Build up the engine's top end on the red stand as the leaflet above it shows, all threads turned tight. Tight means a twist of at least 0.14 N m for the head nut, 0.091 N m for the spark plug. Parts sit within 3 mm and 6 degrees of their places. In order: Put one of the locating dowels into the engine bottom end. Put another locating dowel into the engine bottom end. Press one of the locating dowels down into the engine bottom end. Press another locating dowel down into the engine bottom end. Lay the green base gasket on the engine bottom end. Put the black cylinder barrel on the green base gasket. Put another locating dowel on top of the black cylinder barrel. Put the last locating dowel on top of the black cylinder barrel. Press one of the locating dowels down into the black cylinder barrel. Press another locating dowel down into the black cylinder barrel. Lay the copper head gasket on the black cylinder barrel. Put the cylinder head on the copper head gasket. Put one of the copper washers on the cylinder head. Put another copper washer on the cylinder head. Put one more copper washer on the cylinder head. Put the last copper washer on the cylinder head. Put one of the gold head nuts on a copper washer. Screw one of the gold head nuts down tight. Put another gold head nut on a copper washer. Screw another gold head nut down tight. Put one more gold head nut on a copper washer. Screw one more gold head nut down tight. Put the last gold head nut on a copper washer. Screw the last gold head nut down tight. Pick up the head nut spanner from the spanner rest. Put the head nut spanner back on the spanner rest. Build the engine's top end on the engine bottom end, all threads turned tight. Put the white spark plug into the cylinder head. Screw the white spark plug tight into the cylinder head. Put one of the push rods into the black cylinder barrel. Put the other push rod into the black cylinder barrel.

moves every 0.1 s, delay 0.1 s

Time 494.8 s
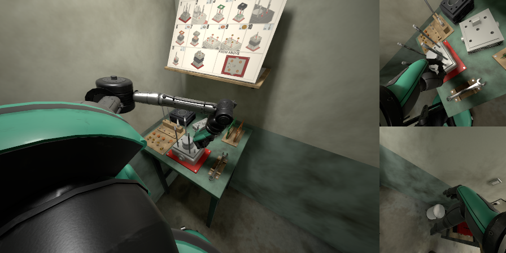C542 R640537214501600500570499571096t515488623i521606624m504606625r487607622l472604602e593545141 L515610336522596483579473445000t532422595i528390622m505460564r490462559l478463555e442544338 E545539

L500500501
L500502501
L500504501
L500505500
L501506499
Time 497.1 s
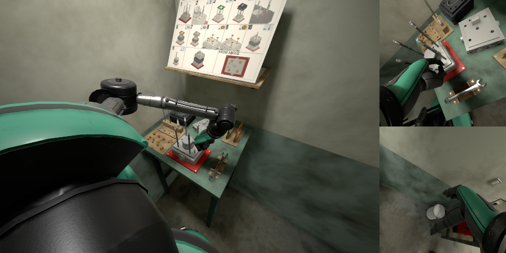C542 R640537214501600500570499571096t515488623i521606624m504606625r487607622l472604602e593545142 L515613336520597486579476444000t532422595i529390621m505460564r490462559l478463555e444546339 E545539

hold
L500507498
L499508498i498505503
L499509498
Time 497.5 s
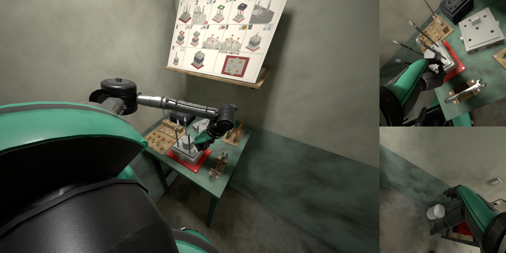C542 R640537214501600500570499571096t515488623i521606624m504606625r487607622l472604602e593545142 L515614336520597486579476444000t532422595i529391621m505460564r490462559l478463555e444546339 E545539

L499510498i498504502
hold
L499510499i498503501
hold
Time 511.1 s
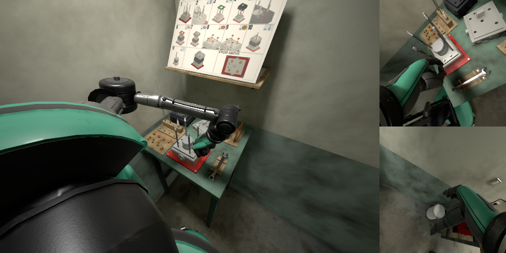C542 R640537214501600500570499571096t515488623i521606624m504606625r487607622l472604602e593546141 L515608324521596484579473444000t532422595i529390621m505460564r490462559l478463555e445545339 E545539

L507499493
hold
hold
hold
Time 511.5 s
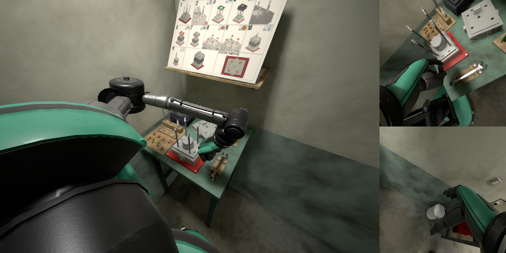C542 R640537214501600500570499571096t515488623i521606624m504606625r487607622l472604602e593546142 L519608320521596484579473444000t532422595i529390621m505460564r490462559l478463555e450546340 E545539

hold
hold
hold
B497500500
B489500500
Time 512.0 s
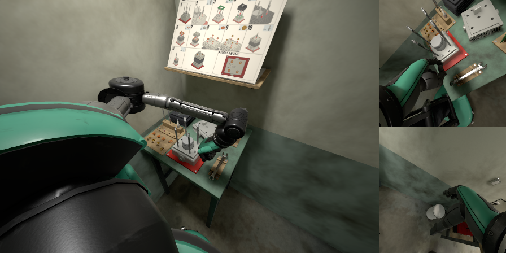C542 R640537214501600500570499571096t515488623i521606624m504606625r487607622l472604602e593546141 L519608320522596484579473444000t532422595i529390621m505460564r490462559l478463555e450546340 E545539

B483500501
B485499501
hold
hold
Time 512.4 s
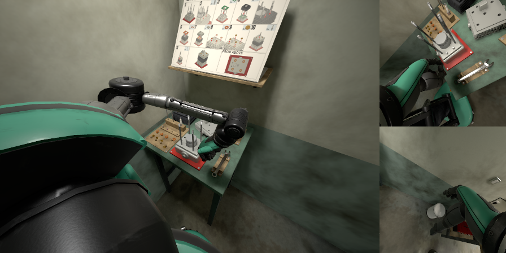C542 R640537214501600501570499571096t515488623i521606624m504606625r487607622l472604602e594546143 L519607321522596484578473444000t532422595i529390621m505460564r490462559l478463555e451546341 E545539

hold
hold
L499500500
hold
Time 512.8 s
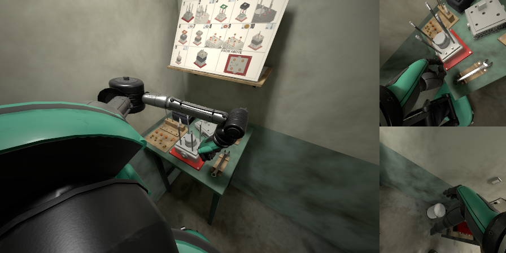C542 R640538214501600500570500571096t515488623i521606624m504606625r487607622l472604602e592546140 L518608320521596483579473444000t532422595i529390621m505460564r490462559l478463555e449546339 E545539

hold
hold
hold
hold
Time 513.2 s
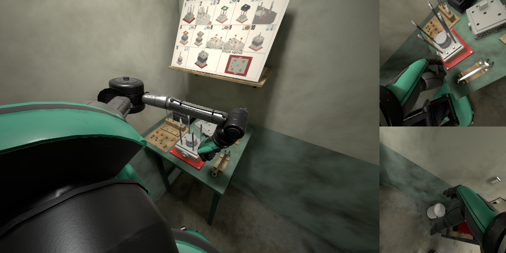C542 R640537214501600500570499571096t515488623i521606624m504606625r487607622l472604602e593546142 L519608320522596484578473444000t532422595i529390621m505460564r490462559l478463555e450546340 E545539

hold
Lt500508510i499501501m500501506
Lt496533527i497502502m500497529r500500502l501499500
Lt491558530i496506503m500470554r500499504l501499501
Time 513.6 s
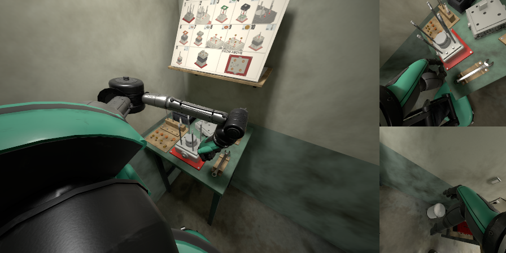C542 R640537214501600500570499571096t515488623i521606624m504606625r487607622l472604602e593546142 L519608320522596484579473444000t533427601i528390622m505462568r490462559l478463555e450546340 E545539

Lt485575517i496504502m501446551r500498506
Lt487552504m501440528l500499504
Lt492531496r500499503
Lt496514496m500482499l501499503
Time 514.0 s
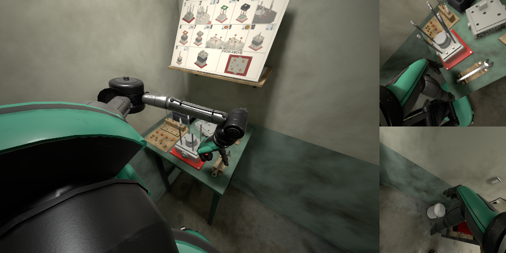C542 R640537214501600500570499571096t515488623i521606624m504606625r487607622l472604602e593546141 L518608320522596484579473444087t518501626i524394624m506404626r490460565l478462558e450546340 E545539

hold
Lt499504499m500497500
Lr500500501
L501500501t500491502i500503501m500504500
L507501505503499499500t500485502i500508501m500510500
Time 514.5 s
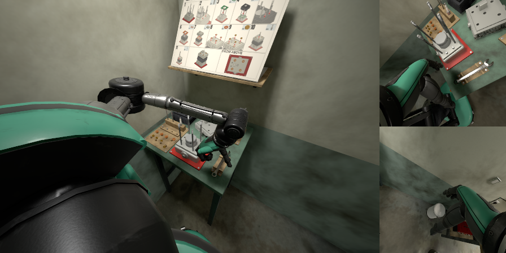C542 R640537214501600500570499571096t515488623i521606624m504606625r487607622l472604602e593546141 L518608320522596484579473444096t515512623i524394624m506393625r490460566l479461560e450546340 E545539

L514503512506497498500t500485501i500511501m500512500
L523506521510494498500t500489500i500512500m500512500e519512500
L529507529513492497500t500490500i500511500m500512500e523525497
L528505535514493497500t500488500i500511500m500512500e522523496
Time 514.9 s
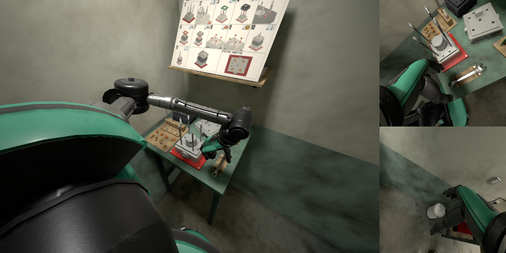C542 R640537214501600500570499571096t515488623i521606624m504606625r487607622l472604602e593546142 L524609326524597492580476446073t515495625i523407626m506407625r490460566l479461560e454548340 E545539

L524503539514495497500t500487500i500511500m500512500e518510498
L520499542515498497500t500489500i500511500m500512500e514499500
L517498543515501498500t500491500i500511500m500512500e511496501
L515498544515502499500t500491500i500513500m500512500e508495501
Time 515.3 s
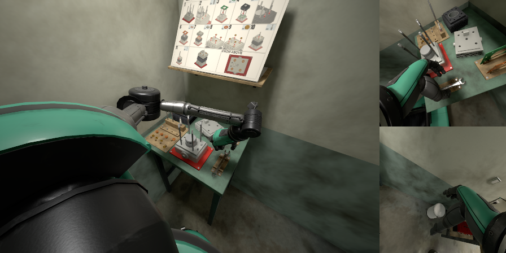C542 R640537214501600500570499571096t515488623i521606624m504606625r487607622l472604602e593546141 L535611341527595512583483447044t515481625i523421626m506422625r490460566l479461560e462553339 E545539

L516497545515502499500t500497499i500503499m500502499
L517499544515501500500t502481494i499511497m500509497r500499498l500500498
L517501543514500501500t500497500i500504500m500504500r500499500l500500499
L518503540511500501500t501489497i500506499m500506499r500500499l500500499
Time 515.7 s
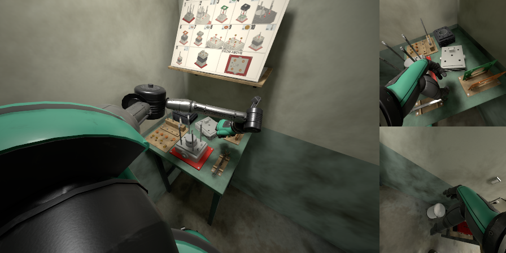C542 R640537214501600500570499571096t515488623i521606624m504606625r487607622l472604602e593546141 L541610360528591530582494443022t516470623i523433625m506432624r490460566l479461559e467552339 E545539

L517505535507500501500t499507502i501498501m500498501r500500501l500500501
L517504529504500500500t500496499i500503499m500503499r500501500e519499497
L516502525t501483493i499510497m500510496r500500498l500499498e518497497
L513499520t500499500i499500500m500500501r500499500l501500500
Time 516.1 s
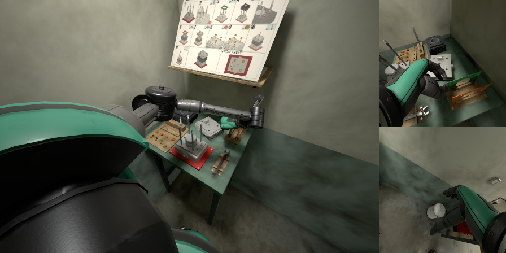C542 R640537214501600500570499571096t515488623i521606624m504606625r487607622l472604602e593546141 L548612375527588540582501443015t516467623i524437625m506436624r490460566l478461559e475553338 E545539

L509499513t499511503i500495502r500500501
L504499506m500493503l500500501
hold
L500500501
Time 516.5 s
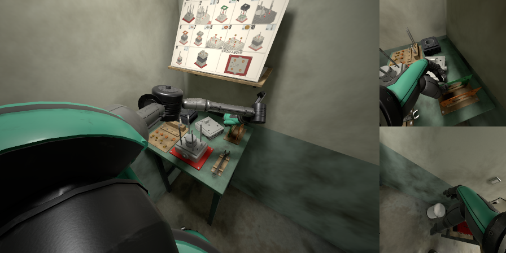C542 R640537214501600500570499571096t515488623i521606624m504606625r487607622l472604602e593546141 L552612381527587541582501443017t515468624i523436625m506437625r490460566l479461559e479552337 E545539

L500500500
hold
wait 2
L501501501
L502502503
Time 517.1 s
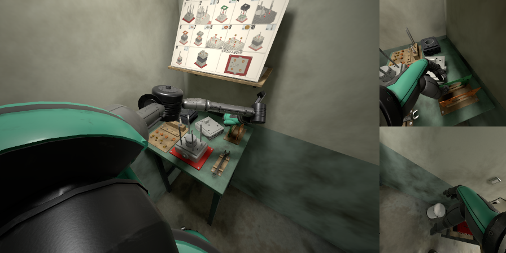C542 R640537214501600500570499571096t515488623i521606624m504606625r487607622l472604602e593546141 L552612381527587541582501443020t515471624i523436625m506435625r490460566l478461559e479552337 E545539

L504504505
L505505507
L506507509
L506507508
